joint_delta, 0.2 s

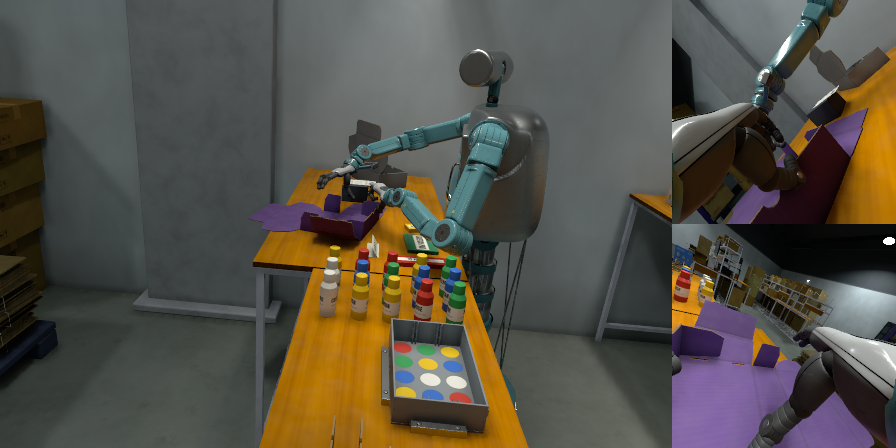R joints 71 26 -84 75 109 -25 -25, 550 22 105, -2 48 -88, 58 72 38, 96, tips 15 -36 106, 21 130 107, 4 131 108. L joints 15 31 -47 120 9 -26 20, 415 -1 87, 45 -47 -76, -52 56 -65, 16, tips 20 -25 104, 17 -68 107, 6 -43 74. Torso joints 377. Base. Camera 131 1799 658, 21 -91 -34, -97 -25 6

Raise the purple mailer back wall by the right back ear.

R524523453526466552628500t500504505i500495504m500494504 L494493496478494515497509t502510501i500500500m500500501
